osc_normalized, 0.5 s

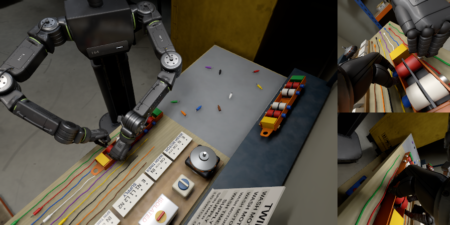R 502 -132 891, 30 17 -94, -50 86 0, 0, tips 11 35 104, 16 43 105, 6 37 57, -9 35 51, -18 34 46. L 580 -87 889, -6 -3 -100, -51 86 0, 5, tips 14 -27 104, 13 -51 105, 5 -38 52, -8 -36 47, -18 -35 43. Base. Camera 1046 -38 1748, -57 22 -79, 35 94 1

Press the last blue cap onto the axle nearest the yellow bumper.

[-0.074, -0.047, -0.002, 0.000, 0.000, 0.000, 0.99, 0.000, 0.000, 0.000, 0.000, 0.000, 0.000, 0.000, 0.001, 0.010, 0.000, 0.000, 0.000, 0.000, 0.000, 0.000, -0.008, -0.003, 0.000, 0.000, 0.000, 0.000, 0.77, -0.009, 0.115, 0.032, -0.015, -0.098, 0.029, 0.000, 0.000, 0.000, 0.000, 0.000, 0.000, 0.000, 0.000, 0.000, 0.000, 0.000, 0.000]
